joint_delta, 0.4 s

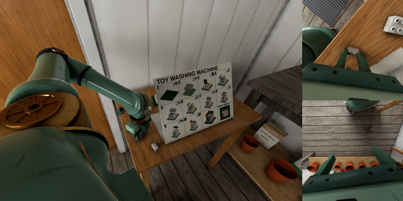R joints 103 55 -84 122 -125 118 -153, 430 -227 965, 0 0 -100, 0 100 0, 110. L joints 97 90 -121 136 85 -78 3, 298 368 781, 1 0 -100, 94 33 1, 31. Torso joints 256. Base. Head 55 42. Camera 149 69 1297, 43 61 -67, 82 -57 0

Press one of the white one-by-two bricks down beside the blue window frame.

L502505505505508492500469 B500500500
